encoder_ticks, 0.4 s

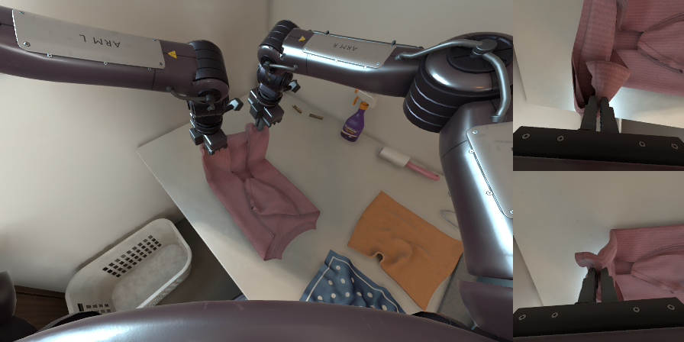R joints 107 8 -110 62 -64 17 22, 651 -9 212, 25 18 -95, -77 -56 -31, 6. L joints 125 20 -126 99 -69 13 110, 542 140 212, 24 18 -95, -77 -56 -30, 5. Torso joints 706. Base. Head 0 52. Camera 132 0 630, 62 0 -79, 0 -100 0
3264,2143,793,2756,1316,2237,2301,6,3476,2272,612,3174,1264,2192,3296,5,706,0,0,2048,2049,2636

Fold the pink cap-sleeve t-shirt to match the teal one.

3280,2270,827,2941,1323,2169,2346,6,3493,2245,649,3243,1238,2175,3386,7,706,0,0,2048,2050,2636
